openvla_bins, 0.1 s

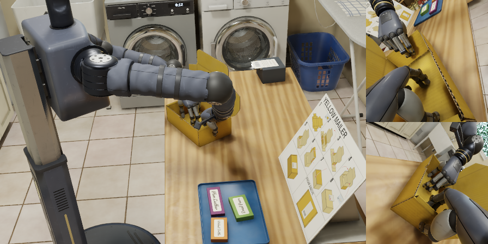R 114 36 1838, 21 67 71, -52 -53 67, 15, tips 15 32 124, 23 62 125, 6 61 124, -10 44 57, -22 41 52. L 23 -11 1970, 8 84 54, -57 -41 71, 60, tips 15 -8 124, 24 -83 125, 6 -83 125, -10 -40 65, -21 -39 59. Base. Camera 1084, -7 -84 -55

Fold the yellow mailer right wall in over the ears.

128 128 128 128 128 128 0 128 129 127 128 128 128 128 128 128 128 128 128 128 128 128 128 128 128 128 128 128 154 128 128 128 128 128 128 128 128 128 128 128 128 128 128 128 128 128 128
